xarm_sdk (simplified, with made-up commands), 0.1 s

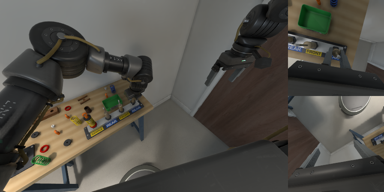R 375 -416 304, 0 0 -100, 0 100 0, 110. L 548 -45 101, 36 16 -92, 41 -91 0, 23. Base. Camera 127 -19 584, 64 -16 -75, -23 -97 0
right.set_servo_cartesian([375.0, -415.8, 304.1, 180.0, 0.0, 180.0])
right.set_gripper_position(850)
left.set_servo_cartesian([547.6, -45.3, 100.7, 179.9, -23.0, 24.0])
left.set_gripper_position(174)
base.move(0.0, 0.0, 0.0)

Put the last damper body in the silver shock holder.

right.set_servo_cartesian([374.8, -415.8, 304.2, 180.0, 0.0, 180.0])
left.set_servo_cartesian([546.7, -45.3, 96.5, 180.1, -23.2, 23.4])
left.set_gripper_position(2)
